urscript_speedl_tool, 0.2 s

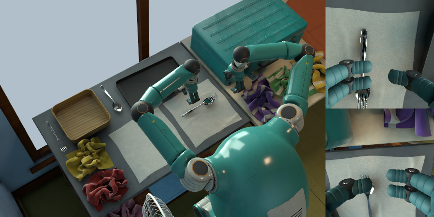R 360 1562 1087, -1 100 -1, 55 0 -84, 18, tips 0 -18 129, 12 17 131, -12 17 130. L 153 1600 1048, 0 100 1, -55 -1 84, 20, tips 0 19 129, 12 -18 131, -12 -18 130. Base. Camera 2466, 2 85 52, 100 -2 0

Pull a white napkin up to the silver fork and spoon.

speedl(in_tool([0.000, 0.000, 0.000, 0.00, 0.00, 0.00]), a=5) # right
rq_move(219) # right
set_thumb([0.000, 0.000, 0.000]) # right
set_index([0.000, 0.000, 0.000]) # right
set_middle([0.000, 0.000, 0.000]) # right
speedl(in_tool([0.000, 0.000, 0.000, 0.00, 0.00, 0.00]), a=5) # left
rq_move(183) # left
set_thumb([0.000, 0.057, 0.054]) # left
set_index([0.000, -0.070, 0.055]) # left
set_middle([0.000, -0.073, 0.057]) # left
set_base([0.000, 0.000, 0.00])
